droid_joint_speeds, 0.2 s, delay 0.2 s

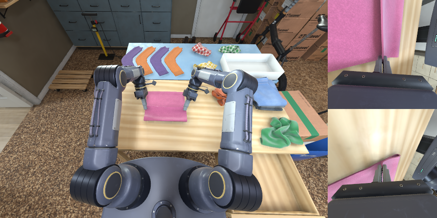R joints 4 71 7 57 -6 87 99, 501 -118 828, -58 29 -76, -81 -9 58, 3. L joints -7 72 -16 56 8 89 -89, 501 135 827, -59 -19 -79, -81 6 59, 3. Torso joints 527. Base. Camera 45 2 1527, 54 2 -84, 3 -100 0

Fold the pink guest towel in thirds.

[0.00, 0.01, 0.00, -0.04, 0.00, 0.03, 0.00, 0.80, 0.00, 0.00, 0.00, -0.02, 0.00, 0.03, 0.00, 0.80, 0.000, 0.000, 0.000, 0.00]
